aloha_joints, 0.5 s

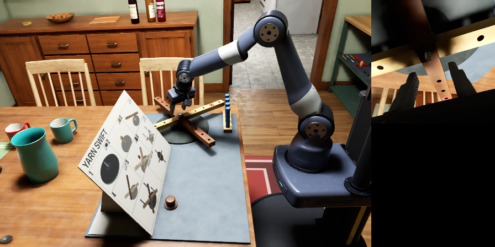R joints 20 36 80 -20 48 49, 540 -239 100, 22 -34 -91, 85 53 0, 50. Torso joints 346. Base. Camera 470 852 721, 3 -84 -54, -100 0 -6
[0.351, 0.625, 1.393, -0.346, 0.831, 0.854, 0.45, 0.346, 0.000, 0.000, 0.000]

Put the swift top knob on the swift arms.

[0.316, 0.569, 1.412, -0.268, 0.881, 0.727, 0.45, 0.346, 0.000, 0.000, 0.000]
